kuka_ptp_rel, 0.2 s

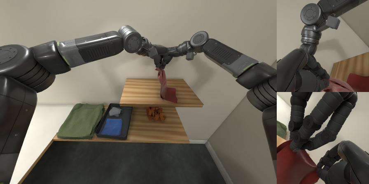R joints 105 35 -85 61 126 -55 -51, 638 -129 509, 37 26 -89, 30 88 38, 0, tips 17 45 123, 21 58 126, 4 53 125, -13 49 121, -28 51 109. L joints 115 16 -92 80 97 -37 9, 540 -122 539, 33 -31 -89, -42 80 -43, 0, tips 13 -40 124, 20 -50 126, 4 -50 125, -12 -47 122, -27 -49 110. Torso joints 399. Base. Head 0 35. Camera 82 -1 707, 81 0 -58, 0 -100 0

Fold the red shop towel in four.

R: PTP_REL {A1 -0.47, A2 -1.22, A3 -0.79, A4 0.68, A5 -1.15, A6 0.47, A7 1.29}
L: PTP_REL {A1 -0.79, A2 2.58, A3 -0.63, A4 2.99, A5 -0.95, A6 0.63, A7 0.50}
